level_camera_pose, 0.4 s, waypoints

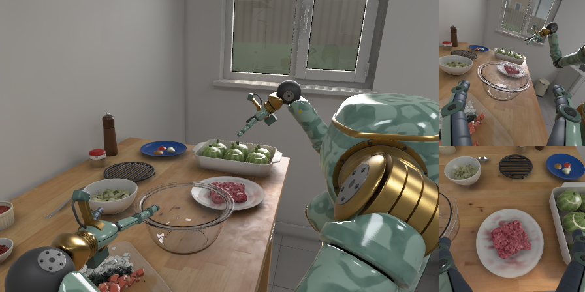R 77 268 938, -68 69 24, 28 -6 96, 83, tips 0 -66 86, 0 63 88. L -139 268 453, 26 7 96, 95 -21 -24, 83, tips 0 50 96, 0 -49 97. Camera 500, 1 33 95, 100 -3 0
R519567485432569524528494596083t500500500i500500500 L465567363526507596595479476083t500500500i500500500

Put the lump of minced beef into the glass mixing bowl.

R516606488460592505511500599083t500497498i500505496
